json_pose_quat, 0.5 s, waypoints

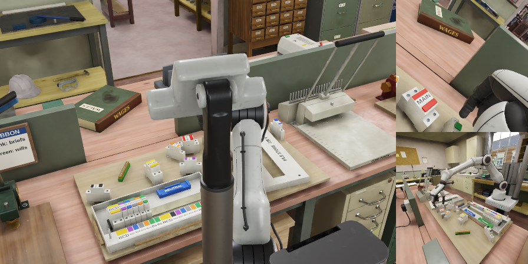R 754 -253 108, 0 0 -100, 100 4 0, 36, tips 22 27 177, 22 107 178, 9 62 105, -14 57 94, -30 56 85. Base. Camera -516 406 1009, 76 -37 -53, -45 -89 -3
{"arm": {"position": [0.754, -0.253, 0.108], "rotation": [0.001, -0.692, -0.722, 0.000], "gripper": 0.036, "thumb": [0.022, 0.027, 0.177], "index": [0.022, 0.107, 0.178], "middle": [0.009, 0.062, 0.105], "ring": [-0.014, 0.057, 0.094], "little": [-0.030, 0.056, 0.085]}, "base": [0.000, 0.000, 0.000]}

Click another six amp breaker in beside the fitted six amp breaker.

{"arm": {"position": [0.754, -0.253, 0.094], "rotation": [0.003, -0.689, -0.724, 0.001], "gripper": 0.023, "thumb": [0.021, 0.036, 0.177], "index": [0.021, 0.096, 0.178], "middle": [0.009, 0.061, 0.105], "little": [-0.030, 0.055, 0.084]}}
